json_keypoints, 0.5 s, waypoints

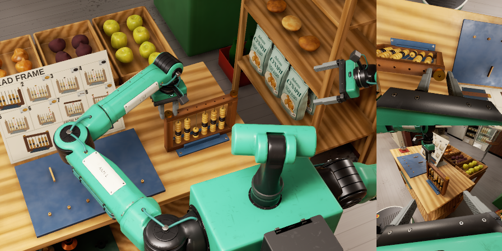R 413 -375 359, 51 70 -50, 86 -45 25, 110. L 601 49 199, 0 0 -100, -1 100 0, 35. Base. Camera -590 475 1588, 61 -25 -75, -36 -93 2
{"right": {"points": [351.6, -458.9, 418.8, 357.4, -345.7, 342.7, 468.8, -404.2, 375.3]}, "left": {"points": [601.2, 48.9, 319.0, 600.4, 76.7, 199.1, 601.0, 22.0, 198.9]}, "base": [0.0, 0.0, 0.000]}

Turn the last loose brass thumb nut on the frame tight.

{"right": {"points": [351.9, -459.3, 419.1, 357.5, -346.4, 342.6, 469.0, -404.7, 375.3]}, "left": {"points": [601.5, 48.8, 319.3, 577.3, 61.6, 199.3, 625.4, 35.6, 199.4]}, "base": [-0.1, 0.1, -0.001]}
